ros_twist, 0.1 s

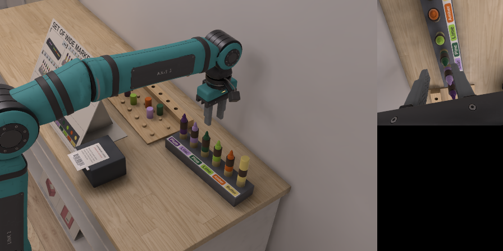R 718 -22 195, 0 -1 -100, -100 -5 0, 38. Base. Camera 61 -710 971, 48 59 -65, 80 -60 5

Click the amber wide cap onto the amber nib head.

twist: {linear: {x: 0.000, y: 0.233, z: -0.052}, angular: {x: 0.01, y: 0.01, z: -0.08}}
gripper: {position: 0.038}
cmd_vel: {linear: {x: 0.000, y: 0.000}, angular: {z: 0.00}}
